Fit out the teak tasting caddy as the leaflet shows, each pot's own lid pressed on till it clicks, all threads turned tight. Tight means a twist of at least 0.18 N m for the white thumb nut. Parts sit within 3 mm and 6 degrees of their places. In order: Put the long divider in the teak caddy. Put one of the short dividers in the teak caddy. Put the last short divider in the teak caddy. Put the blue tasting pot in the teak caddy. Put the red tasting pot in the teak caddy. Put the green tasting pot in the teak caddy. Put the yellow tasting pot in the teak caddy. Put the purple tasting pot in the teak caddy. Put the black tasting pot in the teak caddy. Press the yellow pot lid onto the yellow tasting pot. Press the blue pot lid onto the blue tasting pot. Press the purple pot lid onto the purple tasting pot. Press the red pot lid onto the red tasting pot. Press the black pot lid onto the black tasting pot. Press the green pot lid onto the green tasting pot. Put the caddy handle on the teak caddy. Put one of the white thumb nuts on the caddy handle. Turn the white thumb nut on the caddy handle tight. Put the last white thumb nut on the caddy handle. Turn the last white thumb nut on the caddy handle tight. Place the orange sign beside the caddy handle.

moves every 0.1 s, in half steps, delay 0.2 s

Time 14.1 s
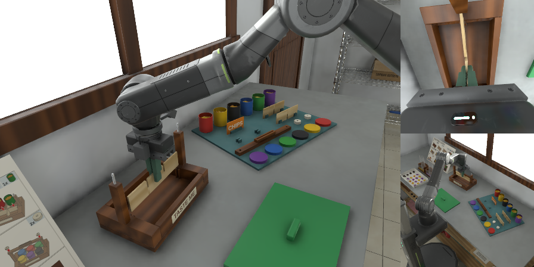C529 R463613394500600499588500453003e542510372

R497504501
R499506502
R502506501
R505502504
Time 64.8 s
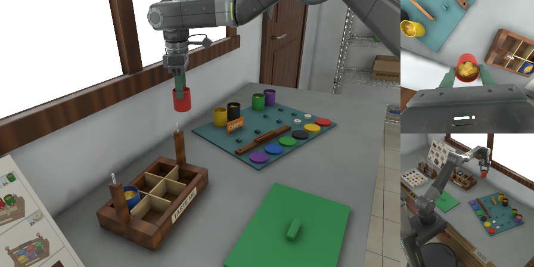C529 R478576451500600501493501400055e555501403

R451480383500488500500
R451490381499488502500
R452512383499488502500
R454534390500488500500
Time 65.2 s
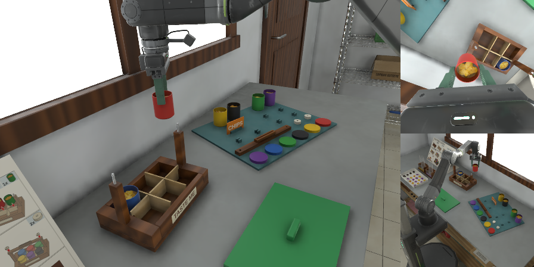C529 R466571422500600500503500400055e550499386

R461562406500490500500
R469584425499492502500
R481600451499494502500
R491602471
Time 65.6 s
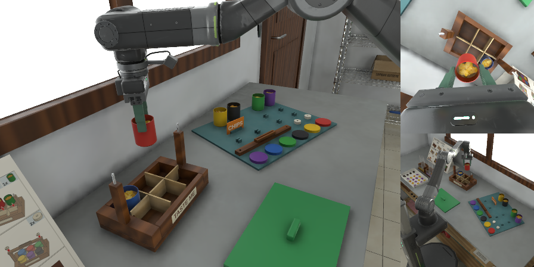C529 R456584402500600501511500401055e544507375

R496582486
R501556496
R504528501
hold
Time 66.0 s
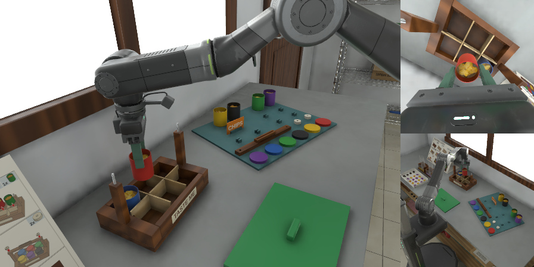C529 R455602397500600500512500401055e540515373

hold
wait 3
R503496503
hold
hold
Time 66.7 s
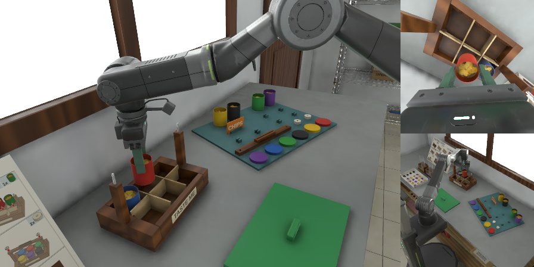C529 R455603398500600500512500401055e540515374

R504498501
hold
R504506501
R504524501
R502540501
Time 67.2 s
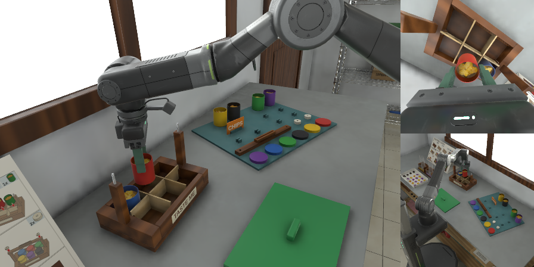C529 R455603398500600500512500401055e540515374

R502546501
R503544499
R504540499
R504528501
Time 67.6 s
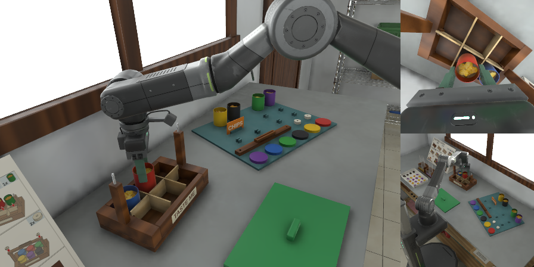C529 R455612398500600500512500401055e538519374

R504512501
hold
hold
R502498501500498500510
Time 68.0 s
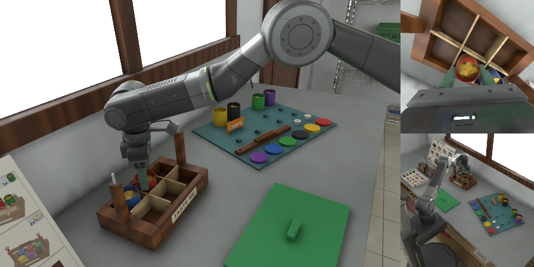C529 R455617398500600500512500401055e537522374

hold
R502498501500500500500
hold
hold
hold
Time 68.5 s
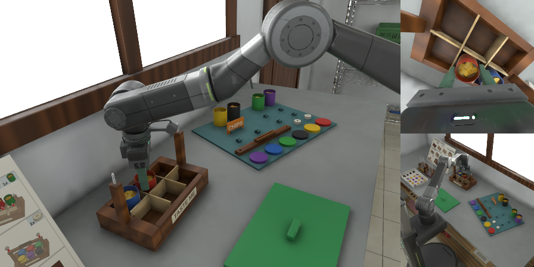C529 R455617398500600500512500401065e537522374

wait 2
R503474499
R504444501
R511412510
R519392524500500500507
R534388546
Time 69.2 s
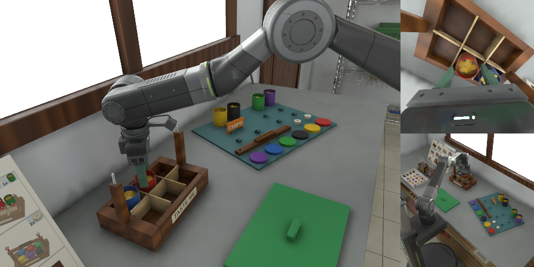C529 R455612398500600500512500401065e538519374

R549400566
R563422586
R571444598
R577466606
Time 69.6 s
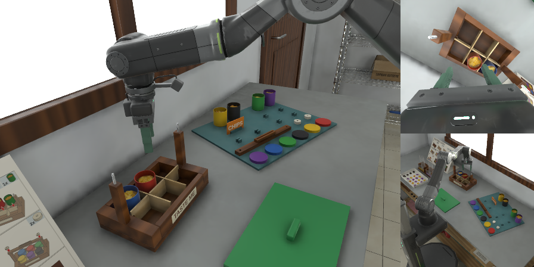C529 R463587410500600500512500401072e548500381

R578480609
R580490609
R580498609
R580508609
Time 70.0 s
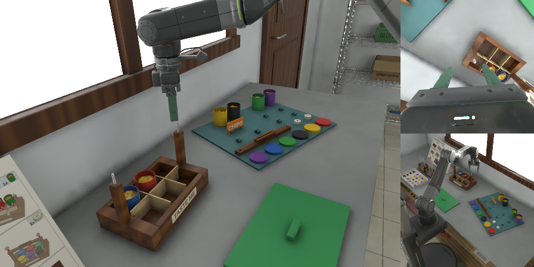C529 R477581430500600500512500401072e556493390

R580514609
R578518609500500500500
R579522607
R577526606
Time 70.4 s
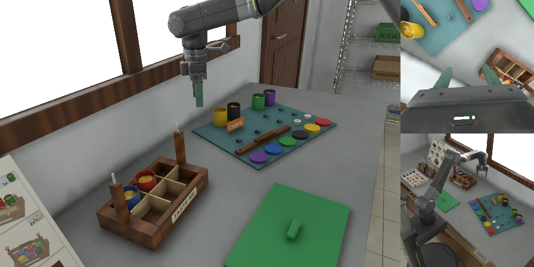C529 R496583457500600500512500401072e565489405

R577530606
R577532606
R578534604
R576536603
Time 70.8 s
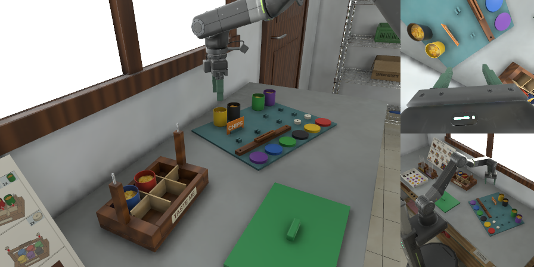C529 R510589477500600500512500401072e569492416

R574540603
R574542603
R573544600
R570544595
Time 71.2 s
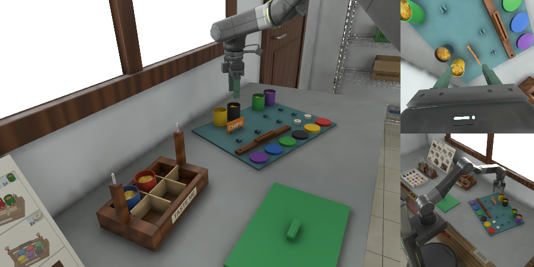C529 R529598503500600499513499401072e575503434

R563544584
R547538564
R530530540
R515514518
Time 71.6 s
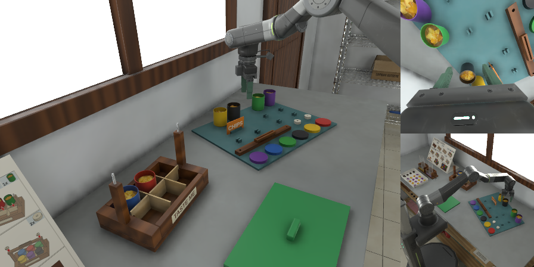C529 R542607521500600499513499401072e580513444

R505502504
hold
hold
hold
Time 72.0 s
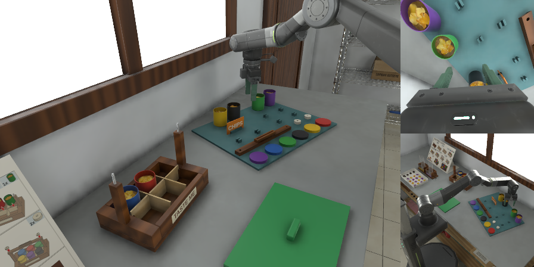C529 R546611527500600500512500401072e581519448

hold
R498498493
hold
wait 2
B500497500
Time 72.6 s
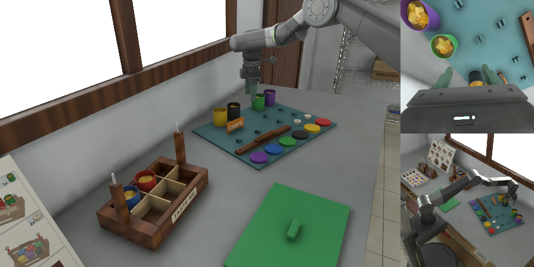C529 R545611527500600500512500401072e581519448

B499487500
B497472500
B496460500
B497459500
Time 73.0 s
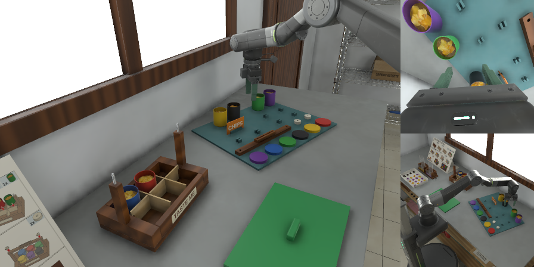C529 R548611530500600500512500401072e585519452

B498470501
B499487501
hold
hold
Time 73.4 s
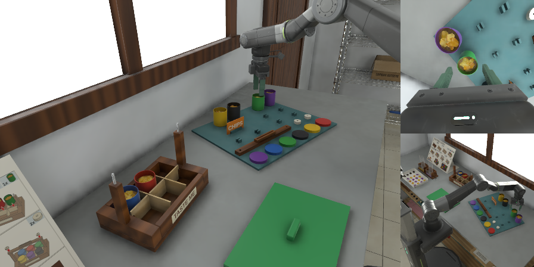C529 R557612542500600499512499401072e592519462

hold
hold
hold
hold
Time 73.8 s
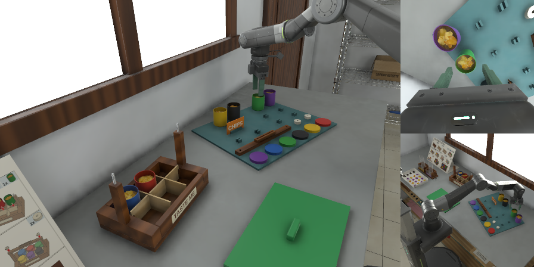C529 R556611541500600500513500401072e592519462

hold
R503510499
R506524502
R506532500
R503530499
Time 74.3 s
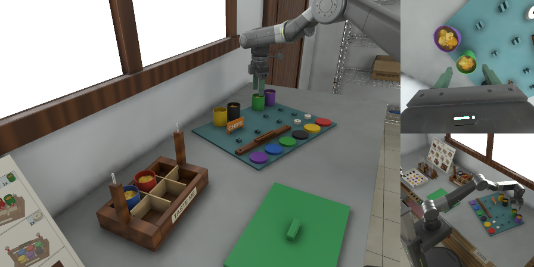C529 R556612541500600500513500401072e592519462

R501520496
R501510498
hold
hold
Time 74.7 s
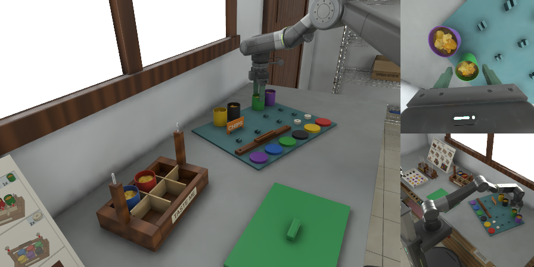C529 R557619541500600500513500401072e592523464

R501498498500500500480
hold
hold
hold
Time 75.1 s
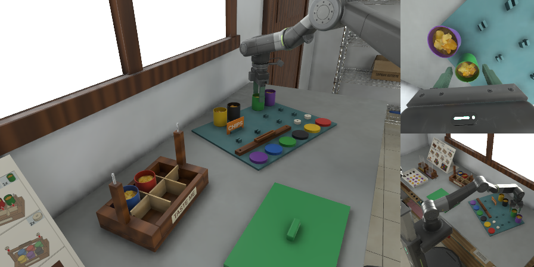C529 R557619542500600500513500401062e592524464

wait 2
R499472496502500501496
R501444496
R501418496
R499404496
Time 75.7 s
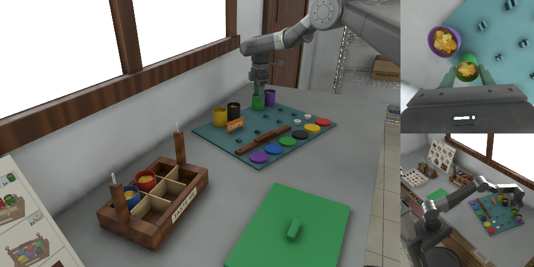C529 R557616542500600500513500401055e592520463

R484398486
R468404471
R444410455
R428414440
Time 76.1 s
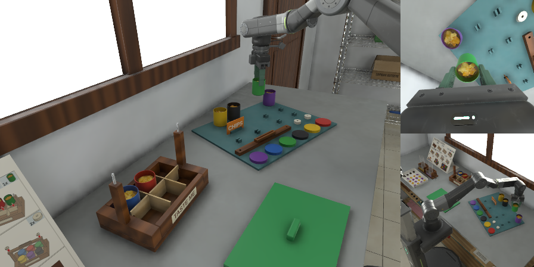C529 R555596540499600501513501401055e593510458

R417422430
R415430423
R414438419
R414444414
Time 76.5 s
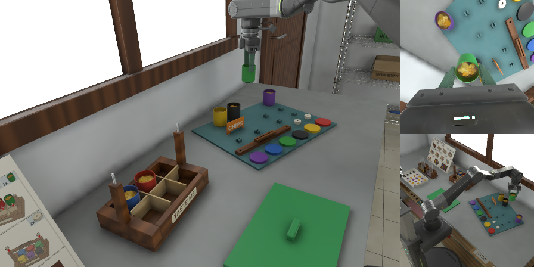C529 R539578527500600501513501401055e586502448

R413450412
R414454408
R417458405
R418462403
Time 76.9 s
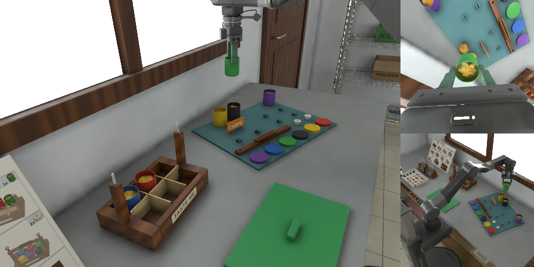C529 R522568511500600501513501401055e581500439

R421470400
R422474396
R426478393
R429484390
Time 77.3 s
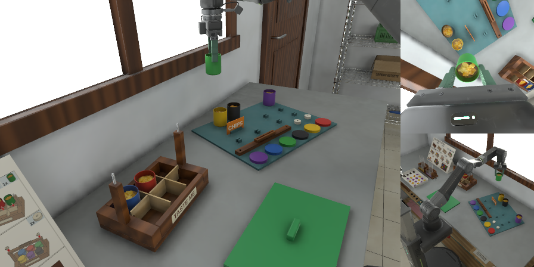C529 R504560490500600501513501401055e573499428

R431492388
R434498387
R437508384
R442518384
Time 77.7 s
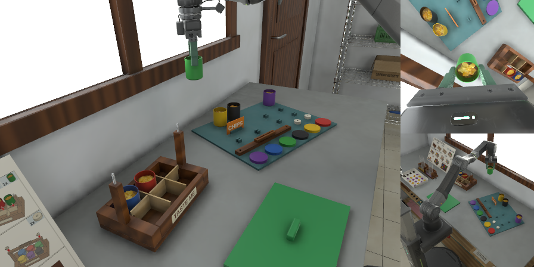C529 R486557464500600501513501401055e564501412

R445528385
R450540389
R457558395
R462572404
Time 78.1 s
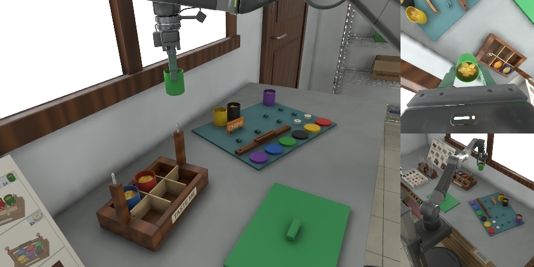C529 R474561442500600501513501401055e559504403

R470590417
R477602432
R486610455
R495606473
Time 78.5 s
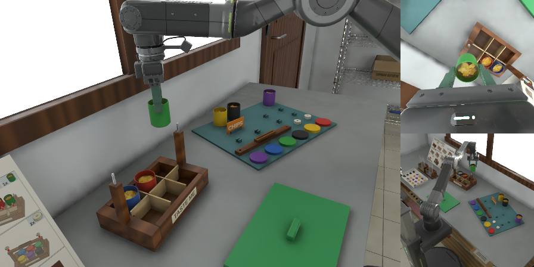C529 R465577420500600501513501401055e554510392

R500584487
R502558494
R502528501
R504508501
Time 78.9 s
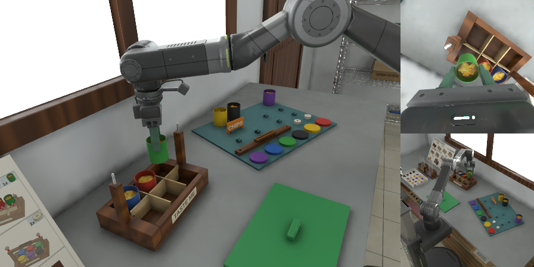C529 R463599413500600500513500401055e550518388

hold
hold
hold
hold
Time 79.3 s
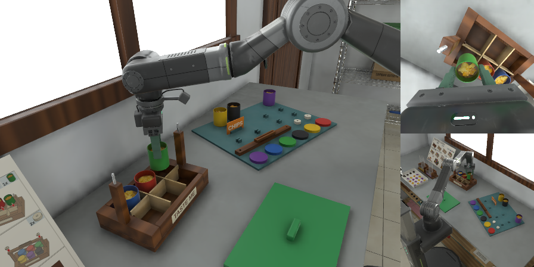C529 R463603413500600500513500401055e549519389

R504498501
R505498504
hold
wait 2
R502514501
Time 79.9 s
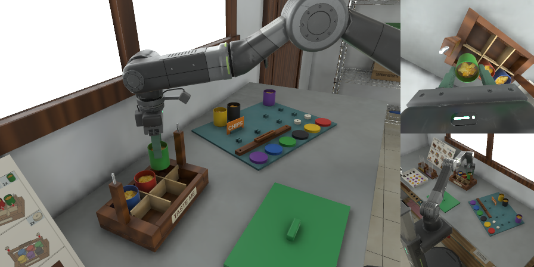C529 R463603414500600500513500401055e549519389

R504532501498500499500
R504544501
R502546501
R503544499
R503534499
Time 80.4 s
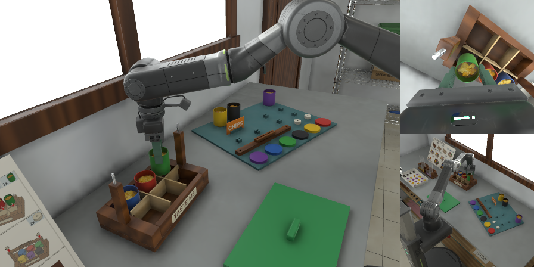C529 R463611414500600500513500401055e548524389

R504518499
hold
hold
R502498501500500500510
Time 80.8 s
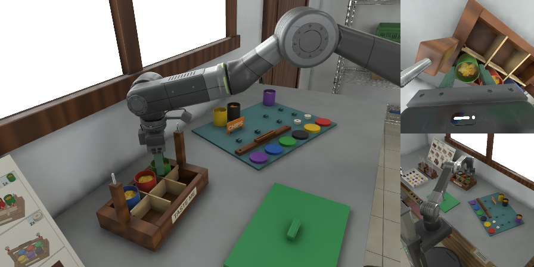C529 R463617414500600500513500401055e547527389

hold
hold
hold
hold
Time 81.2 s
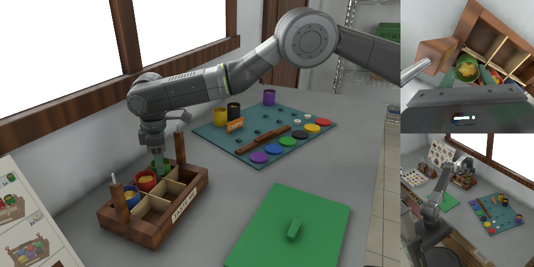C529 R463617414500600500513500401065e547527389

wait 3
R504474501
R504444501
R506410506
R511392517500500500507
R523384538
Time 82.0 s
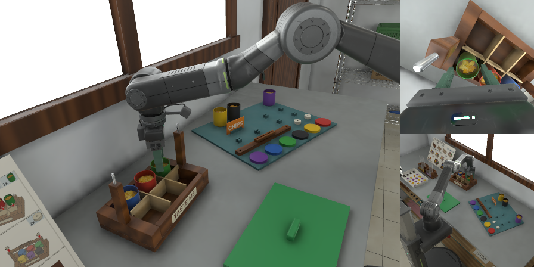C529 R463609414500600500513500401065e549521389

R534390559
R547412583
R554438600
R560466611
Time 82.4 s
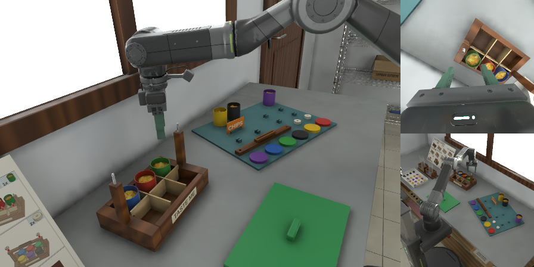C529 R467588421500600500513500401065e554510393

R563486616
R565504616
R565518616
R563530616
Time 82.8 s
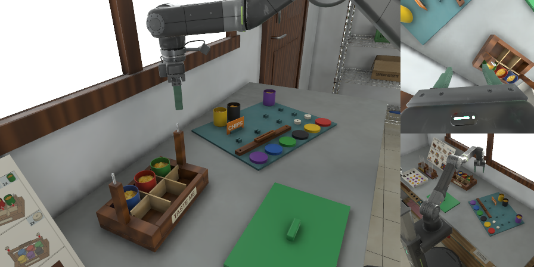C529 R481580448500600499513499401072e562501408

R562536613
R560544611
R559550608
R558556606
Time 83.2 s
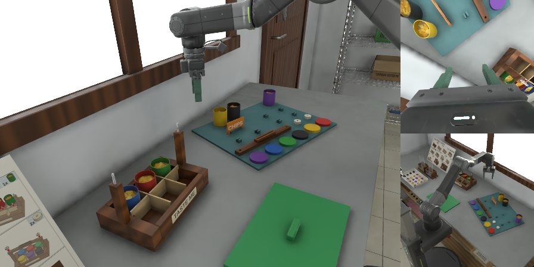C529 R492586470500600499513499401072e565502418

R555560602
R551564595
R545566582
R532556558
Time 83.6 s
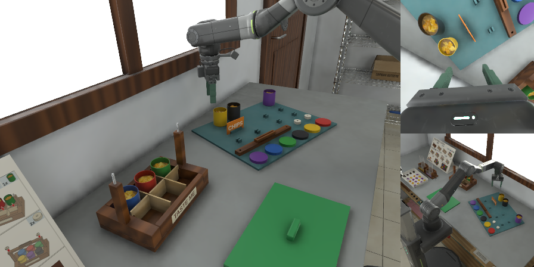C529 R504598493500600499513499401072e568510432

R520544533
R509524512502500501500
hold
hold
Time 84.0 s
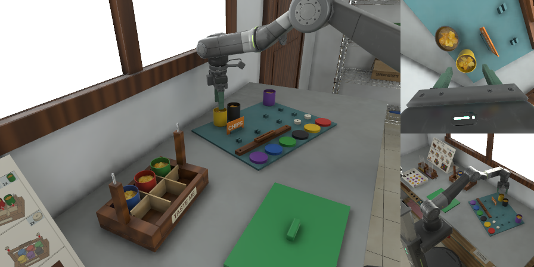C529 R512612507500600499513499401072e570521442

hold
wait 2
R499498496
hold
hold
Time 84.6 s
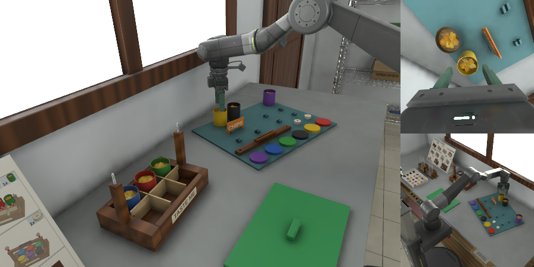C529 R512612507500600500513500401072e570521442

hold
R504510499
R505522498
R505530498
